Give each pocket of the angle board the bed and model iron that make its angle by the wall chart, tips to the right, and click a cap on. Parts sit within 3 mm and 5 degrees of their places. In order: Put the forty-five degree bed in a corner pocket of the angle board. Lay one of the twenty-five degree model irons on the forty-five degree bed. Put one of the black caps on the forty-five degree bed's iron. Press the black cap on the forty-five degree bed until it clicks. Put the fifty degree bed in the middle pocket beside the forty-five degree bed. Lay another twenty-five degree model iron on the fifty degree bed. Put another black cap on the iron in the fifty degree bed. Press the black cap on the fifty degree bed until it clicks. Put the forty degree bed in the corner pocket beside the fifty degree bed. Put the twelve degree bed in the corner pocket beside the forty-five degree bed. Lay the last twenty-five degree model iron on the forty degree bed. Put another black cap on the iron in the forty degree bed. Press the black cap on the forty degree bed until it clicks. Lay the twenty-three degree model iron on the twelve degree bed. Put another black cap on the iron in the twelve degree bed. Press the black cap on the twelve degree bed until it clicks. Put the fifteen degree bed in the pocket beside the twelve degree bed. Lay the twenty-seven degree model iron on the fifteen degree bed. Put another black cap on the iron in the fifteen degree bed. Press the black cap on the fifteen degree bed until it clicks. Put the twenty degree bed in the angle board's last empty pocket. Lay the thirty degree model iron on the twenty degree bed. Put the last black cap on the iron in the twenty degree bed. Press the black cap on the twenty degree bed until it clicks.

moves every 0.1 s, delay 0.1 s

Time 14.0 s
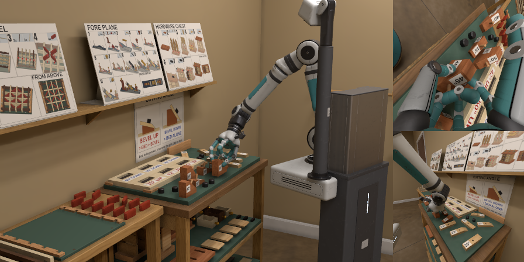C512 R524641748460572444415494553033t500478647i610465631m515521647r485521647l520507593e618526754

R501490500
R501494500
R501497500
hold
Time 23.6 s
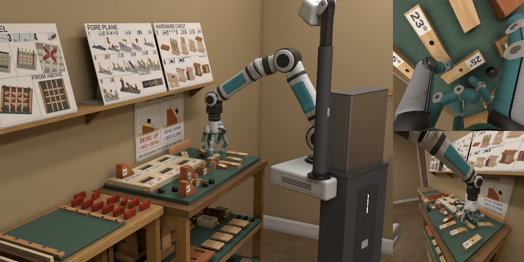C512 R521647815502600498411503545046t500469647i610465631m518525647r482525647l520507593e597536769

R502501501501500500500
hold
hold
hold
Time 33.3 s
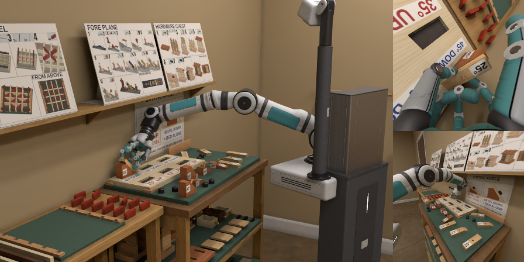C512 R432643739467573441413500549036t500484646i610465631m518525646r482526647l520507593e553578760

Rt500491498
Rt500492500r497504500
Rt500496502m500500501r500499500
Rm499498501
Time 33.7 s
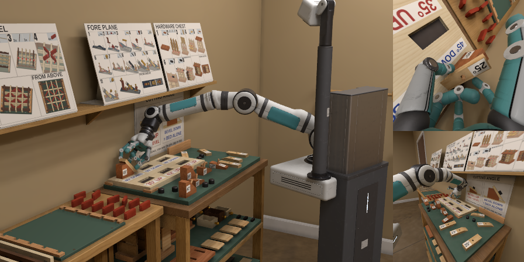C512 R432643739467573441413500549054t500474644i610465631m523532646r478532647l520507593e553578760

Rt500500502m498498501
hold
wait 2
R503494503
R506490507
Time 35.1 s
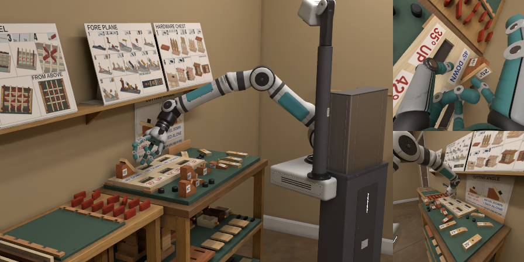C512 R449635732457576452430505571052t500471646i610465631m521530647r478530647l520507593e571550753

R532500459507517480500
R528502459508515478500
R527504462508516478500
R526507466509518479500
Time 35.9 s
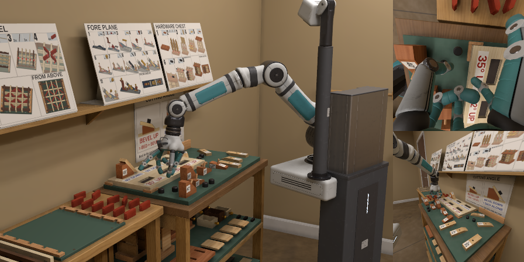C512 R474640704489599489482509598052t500471646i610465631m521530647r478530647l520507593e576547733

R514513491506510492500
R510511495504507495500
R506507498502504497500
R503502499501501499500
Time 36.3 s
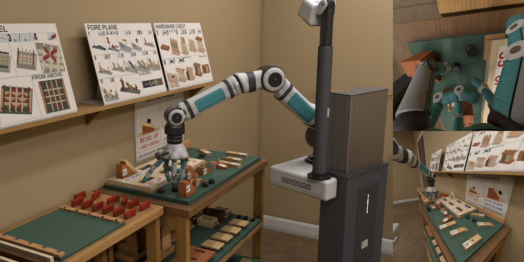C512 R480646700499600499499501600052t500471646i610465631m521530647r478530647l520507593e573550729

hold
hold
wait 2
R501500500
hold
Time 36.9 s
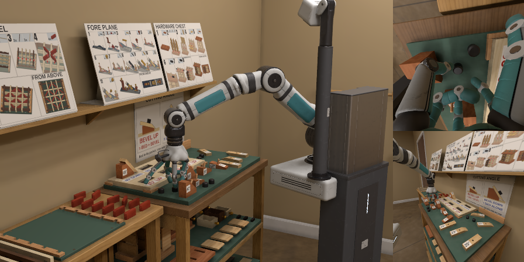C512 R480647699500600500500500600052t500471646i610465631m521530647r478530647l520507593e573551728

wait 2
Rm496494501r504494501
hold
Rm496494501r504494501
Rm496494501r504494501
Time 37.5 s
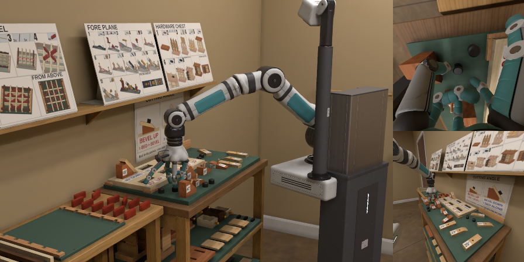C512 R480647699500600500500500600047t500471646i610465631m519527648r481527648l520507593e573551728

Rm495493500r505494500
Rm495492499r505493499
Rm495493498r506493498
hold
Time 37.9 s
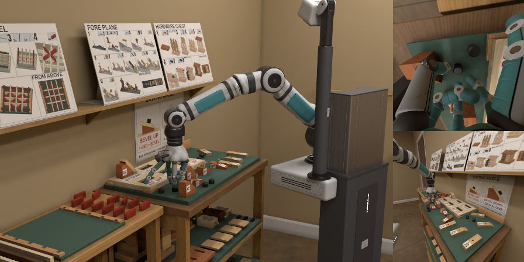C512 R480647699500600500500500600036t500471646i610465631m514520648r485520648l520507593e573551728

hold
R500505500
R499510500r500499500
R500510499
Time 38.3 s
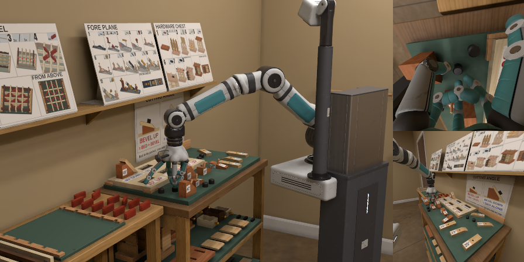C512 R480648699500600500500500600028t500471647i610465631m511515647r489515646l520507593e572551728

R501506498499501500500
R501503498
R501501499500500500500
hold
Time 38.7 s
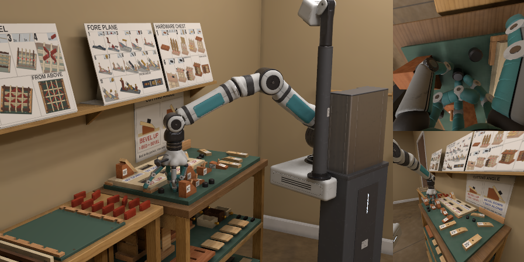C512 R480652699500600499500501600028t500471647i610465631m511515647r489515647l520507593e571553728

hold
Rt500510500
Rt500512500
Rt500511500
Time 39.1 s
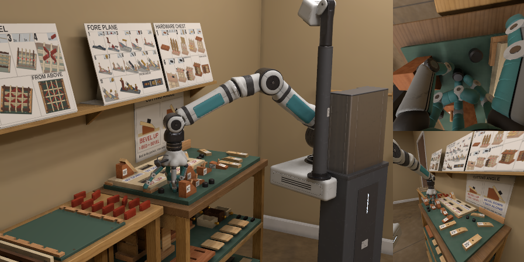C512 R480652698500600500500500600025t500475647i610465631m511515647r489515647l520507593e571553727

hold
Rt500506500
Rt500507499m499498500
Rt500509497m499497499r501498499
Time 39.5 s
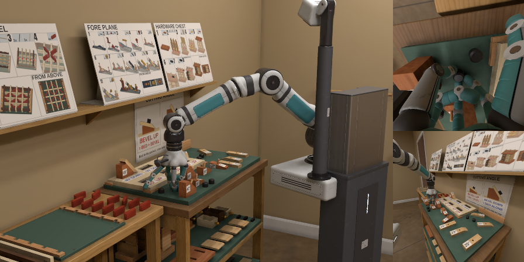C512 R480652698500600500500500600021t500482648i610465631m511516647r489516647l520507593e571553728

Rt500509496m498495499
Rt500508494m498494497r502495498
Rt500507493m497492496r502494497
hold
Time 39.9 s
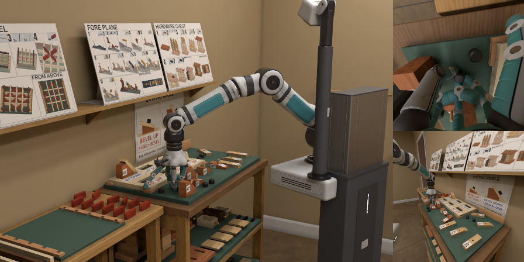C512 R480652698500600500500500600021t500485647i610465631m511516648r489517647l520507593e571553728

hold
R501496500
R501492500
R501488500
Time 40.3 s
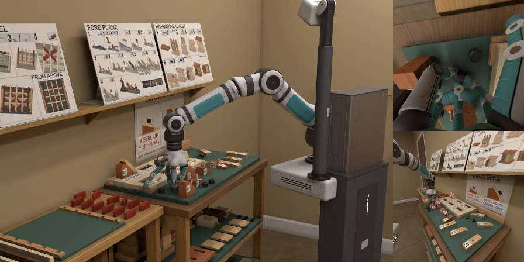C512 R480651698500600500500500600020t500484645i610465631m511516647r489516647l520507593e571553728

R501487500
R501488500
R501490500
R501493501
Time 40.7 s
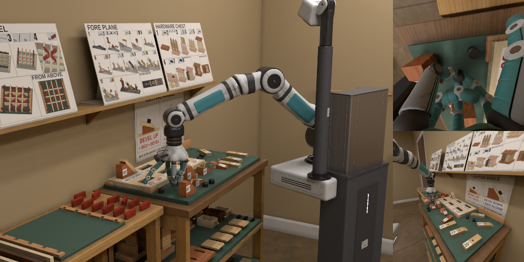C512 R480646698500600500500500600020t500484645i610465631m511516647r489516647l520507593e572552728

hold
R501498500
hold
hold
hold
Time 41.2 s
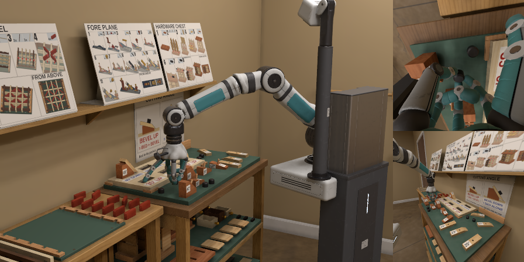C512 R480645698500600500500500600020t500484645i610465631m511516647r489516647l520507593e573551728

R497496505499497501500
R491493511497493503500
R484489520494488506500
R479488528491484508500
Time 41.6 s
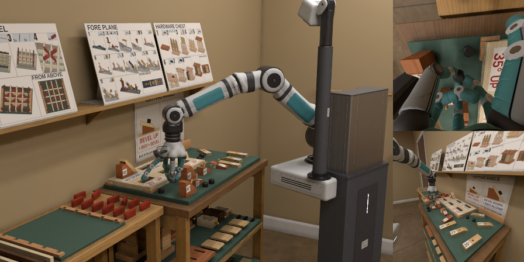C512 R477643701498600497493503600020t500484645i610465631m511516647r489516647l520507593e573551729

R474488535489481512500
R471490540488479515500
R470495541489479518500
R470502538489480520500
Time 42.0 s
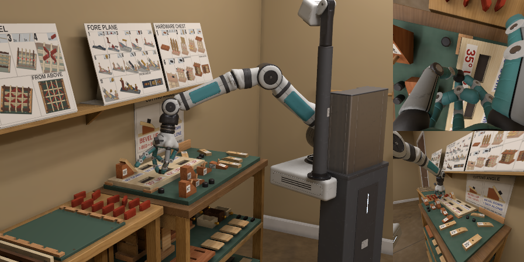C512 R465639716484596478463515592020t500484645i610465631m511516647r489516647l520507593e572549739

R469504536490480521500
R467502536492480522500
R465497535494481521500
R465492532496482520500
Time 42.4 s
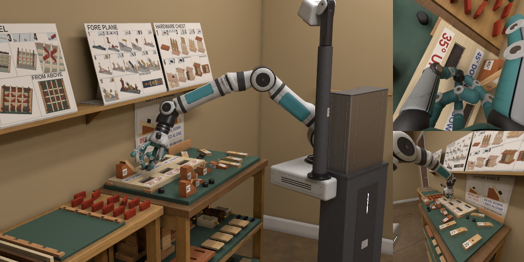C512 R449640731466584458435511575020t500484645i610465631m511516647r489516647l520507593e569553750

R470491526497485517500
R476493519498489513500
R484495512499493509500
R490496508499495506500
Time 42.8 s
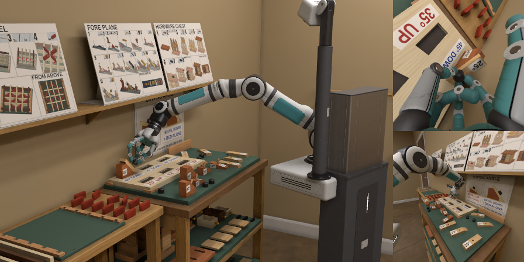C512 R437637740458574447420498560020t500484645i610465631m511516647r489516647l520507593e561563758

R495497504499497504500
R497498502
R499499500500500501500
hold
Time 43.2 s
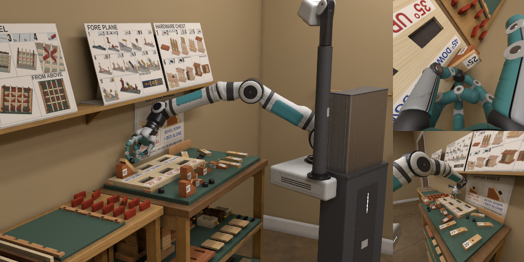C512 R434637742457571445418495557020t500484645i610465631m511516647r489516647l520507593e559566760

hold
hold
R501499500
hold
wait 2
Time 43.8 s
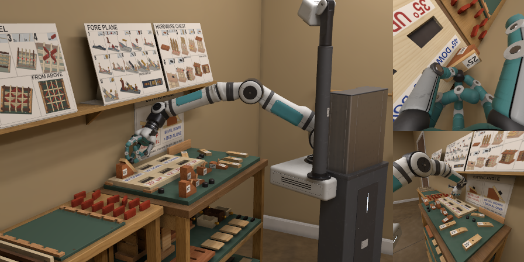C512 R434637742457571445418494557020t500484645i610465631m511516647r489516647l520507593e559567760

hold
hold
R502498500
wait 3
R501499498
R501499497500500501500
R501499497
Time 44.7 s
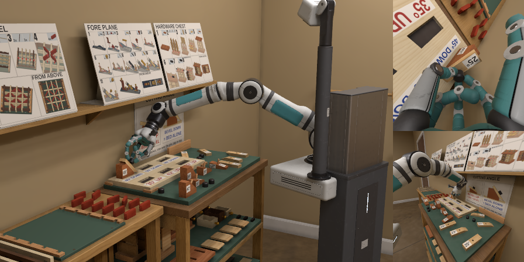C512 R434637742457571445418494557020t500484645i610465631m511516647r489516647l520507593e559567760

R501500498
R500502497
R500502497
R500501497
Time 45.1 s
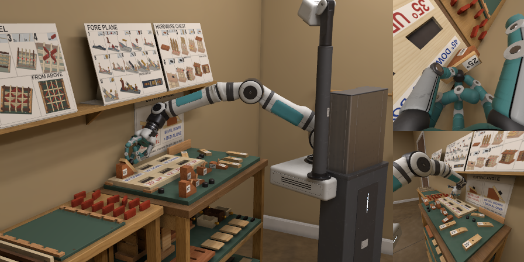C512 R433638741456571445418494557020t500484645i610465631m511516647r489516647l520507593e558567759

R500501497
R501500498
hold
hold
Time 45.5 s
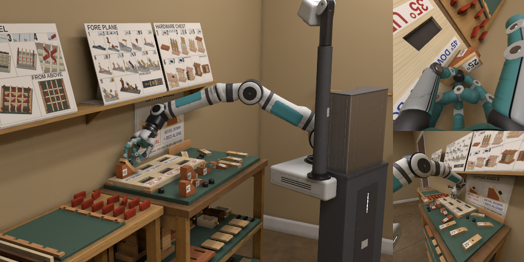C512 R433639740456571445418494557020t500484645i610465631m511516647r489516647l520507593e558568759

hold
Rt500491498m504506500r496506500
hold
Rt500491498
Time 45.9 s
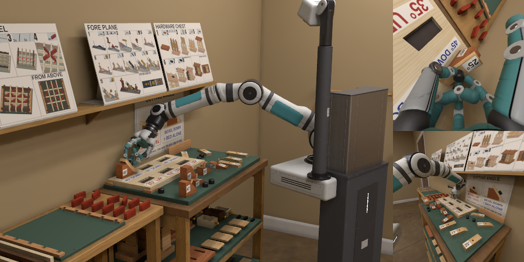C512 R433638740456571445418494557024t500481643i610465631m512517647r488517646l520507593e558567759

R501499500t500487500r498503500
Rt500485503m501500500r500499500
Rm500499500
Rt500494503
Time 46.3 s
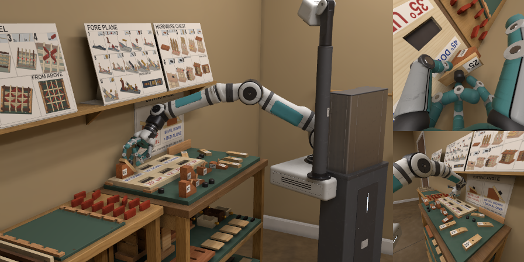C512 R433639740456571445418494557041t500465644i610465631m515521647r485521647l520507593e558568759

Rm499499500
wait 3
R504495503t500499500
R506491506
R507489508
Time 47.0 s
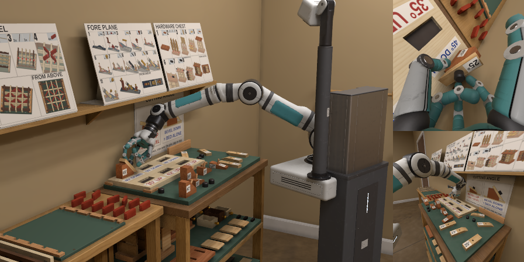C512 R433638740456571445418494557042t500462646i610465631m514520647r485520647l520507593e558567759

R508492507499499499500
R513499505497497496500
R516504502495497493500
R511506498496498495500
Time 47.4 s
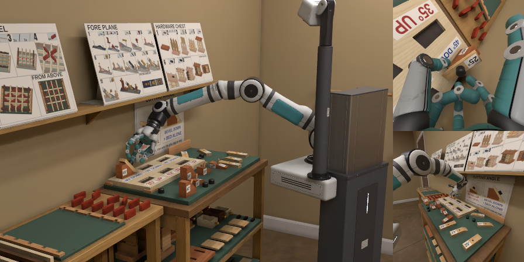C512 R437636743459571443417497555043t500461646i610465631m514520647r485520647l520507593e560565761

R504505495
R499506493
R498506494
R499506495
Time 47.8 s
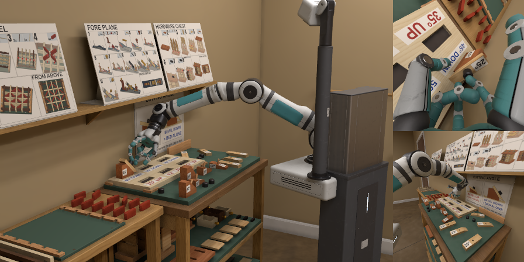C512 R439638742463570439416502554042t500461646i610465631m514519646r485520647l520507593e559567761

Rm502504502
Rm503507504
Rm502508504
R502503496m501509504
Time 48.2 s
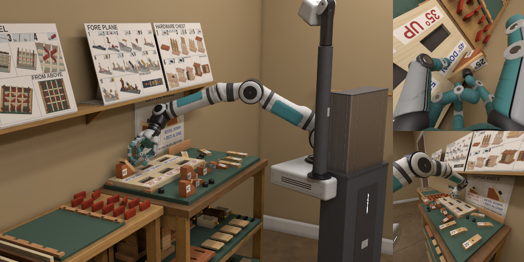C512 R438639742462570440416502555041t500461646i610465631m514517645r485520647l520507593e559567761

R503500499m501509504
R504496503m501509504
R505494506
R507492506
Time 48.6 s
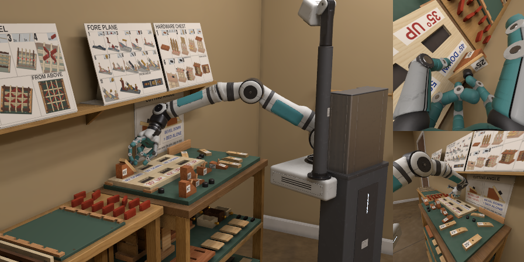C512 R439638742463570439416502554043t500461646i610465631m514522647r485520647l520507593e559567761

R513491503m500497499
R520493499m500494498
R530494494501499501500m500494498
R539494490501499502500
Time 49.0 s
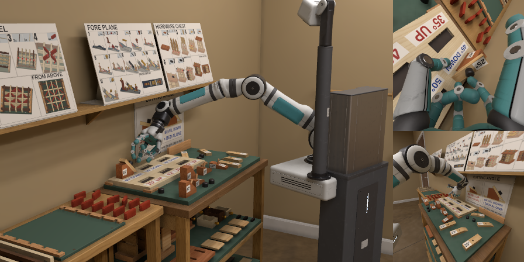C512 R443636743463571439416502554045t500461646i610465631m515524648r485520647l520507593e563561761

R547492487m500498499
R551492486500500502500
R553493486500499502500
R552493486501499502500
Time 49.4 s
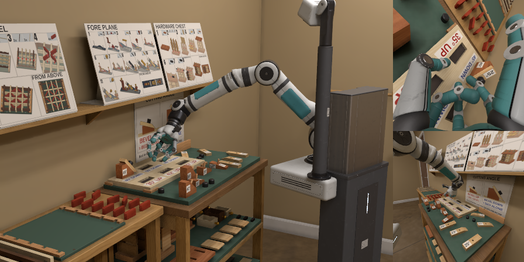C512 R462633738461570440416499554043t500461646i610465631m515520647r485520647l520507593e577545758

R549493487501499501500
R546494488500499501500
R537497490500499501500
R528499492501499501500
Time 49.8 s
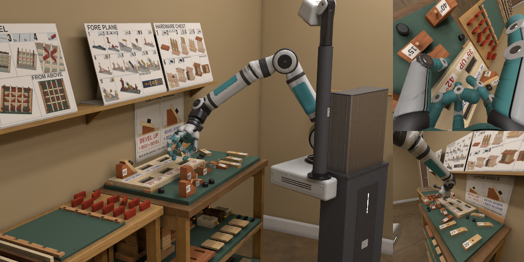C512 R483631733459569440415496553043t500461646i610465631m515520647r485520647l520507593e594534754

R519500495
R513501497
R507501499
R504502499
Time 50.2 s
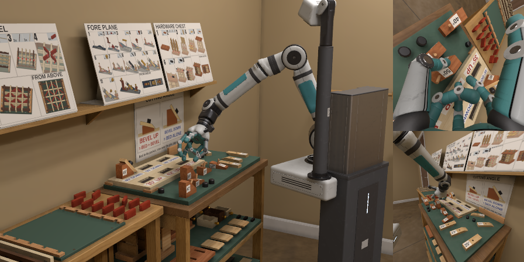C512 R492631731459569440415495553043t500461646i610465631m515520647r485520647l520507593e601531753

hold
R502500500500500501500
hold
hold
